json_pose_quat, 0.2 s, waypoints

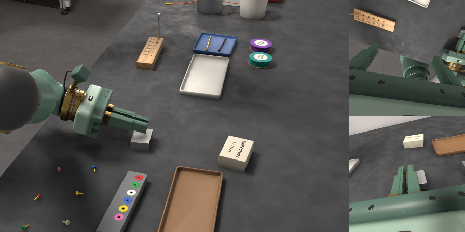R 563 -8 40, 97 -1 -25, 0 -100 1, 6. L 526 242 242, 0 0 -100, 0 -100 0, 110. Camera 679 -782 563, -6 84 -54, 100 9 3
{"right": {"position": [0.563, -0.008, 0.040], "rotation": [0.005, 0.790, 0.001, 0.613], "gripper": 0.006}, "left": {"position": [0.526, 0.242, 0.242], "rotation": [0.000, 1.000, 0.000, -0.001], "gripper": 0.110}}

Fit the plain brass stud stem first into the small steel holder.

{"right": {"position": [0.564, -0.008, 0.038], "gripper": 0.004}}
